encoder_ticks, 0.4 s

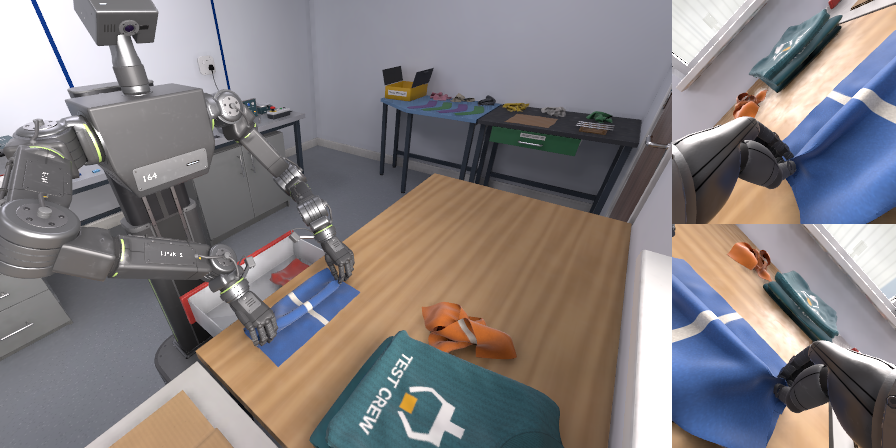R joints 83 25 -124 101 25 -58 107, 521 -67 807, 7 0 -100, 100 7 7, 0, tips 14 38 101, 17 50 105, 4 47 104, -11 45 102, -23 46 92. L joints 17 30 -31 103 15 -65 31, 532 181 807, 7 -1 -100, -99 10 -7, 0, tips 15 -36 102, 18 -49 105, 3 -46 104, -10 -42 102, -23 -45 92. Torso joints 740. Base. Camera 964 -322 1412, -55 64 -54, 77 64 -3
2993,2332,637,3199,2330,1387,3269,0,14,38,101,17,50,105,4,47,104,-11,45,102,-23,46,92,2237,2395,1696,3224,2220,1314,2399,0,15,-36,102,18,-49,105,3,-46,104,-10,-42,102,-23,-45,92,740,0,0,2048

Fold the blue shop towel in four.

2984,2327,636,3183,2343,1401,3260,0,14,47,97,17,41,102,4,46,103,-11,45,102,-23,47,92,2241,2390,1690,3208,2222,1309,2394,1,15,-48,97,17,-39,101,4,-44,103,-10,-42,102,-23,-45,92,740,0,0,2048
